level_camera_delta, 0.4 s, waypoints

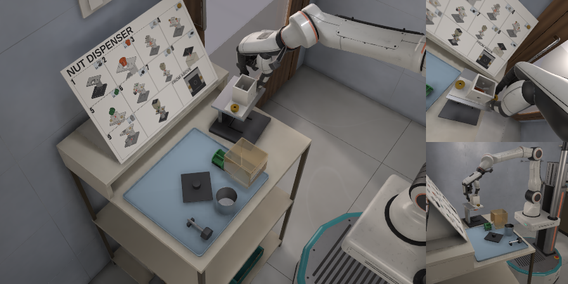R 115 976 940, 0 100 0, -76 0 65, 8, tips 19 46 177, 23 86 179, 10 63 99, -14 59 88, -31 58 79. Camera 1138, 0 81 59, 100 0 0

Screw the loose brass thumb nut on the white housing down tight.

R500500499500500500507t502495500i501504500m500500499r500500499l501500499
